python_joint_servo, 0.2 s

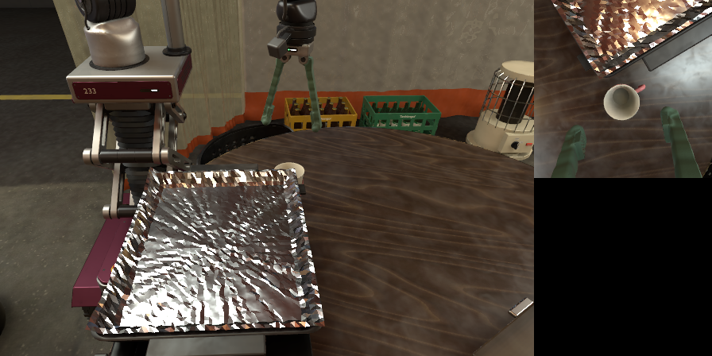R joints -50 47 0 75 -3 56 69, 456 474 209, 3 -2 -100, -31 -95 0, 88. Torso joints 184. Camera 1126 408 540, -82 2 -57, 2 100 0
arm.servo_j([-0.868, 0.826, -0.005, 1.310, -0.054, 0.986, 1.208])
arm.gripper.move(0.088)
torso.move(0.184)

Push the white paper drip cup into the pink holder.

finish()
